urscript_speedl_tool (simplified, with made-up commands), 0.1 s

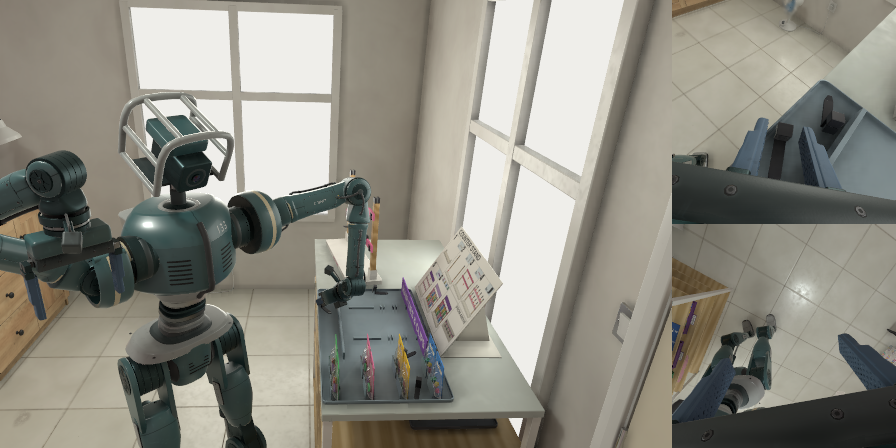R -402 424 672, 0 100 -1, -70 0 -71, 110. L -11 894 1445, -45 64 62, 81 0 59, 34. Base. Camera 933, 1 38 92, 100 -3 0

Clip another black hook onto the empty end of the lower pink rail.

right: speedl(in_tool([0.000, 0.000, 0.000, 0.00, 0.00, 0.00]), a=5)
right: rq_move(0)
left: speedl(in_tool([0.000, 0.000, 0.000, 0.00, 0.00, 0.00]), a=5)
left: rq_move(255)
set_base([0.000, 0.000, 0.00])
